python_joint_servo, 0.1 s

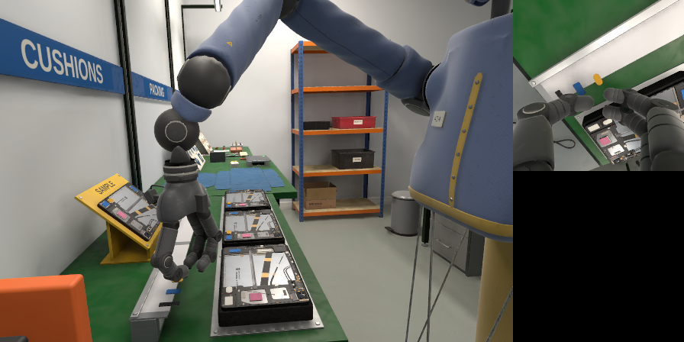R joints 120 -9 -134 85 -42 34 -51, 784 195 869, -2 1 -100, -53 -85 0, 14, tips 0 -19 159, 15 17 160, -15 18 161. Torso joints 602. Base. Camera 692 769 1163, -7 -98 -18, -100 7 -3
arm.servo_j([2.088, -0.153, -2.345, 1.482, -0.734, 0.586, -0.896])
arm.gripper.move(0.014)
arm.move_thumb(0.000, -0.019, 0.159)
arm.move_index(0.015, 0.017, 0.160)
arm.move_middle(-0.015, 0.018, 0.161)
torso.move(0.602)
base.move(0.000, 0.000, 0.000)

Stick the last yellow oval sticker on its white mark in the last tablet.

arm.servo_j([2.094, -0.167, -2.389, 1.449, -0.700, 0.623, -1.254])
arm.gripper.move(0.013)
arm.move_index(0.015, 0.017, 0.161)
